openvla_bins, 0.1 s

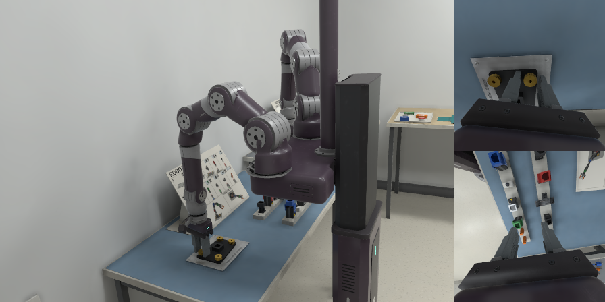R 283 2 1688, 8 96 28, -84 -8 53, 48. L -91 363 1364, 9 95 29, -72 -14 68, 36. Base. Camera 762, -8 -95 -29

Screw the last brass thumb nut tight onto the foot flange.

128 128 128 128 128 128 130 128 128 128 124 87 116 99 128 128 128
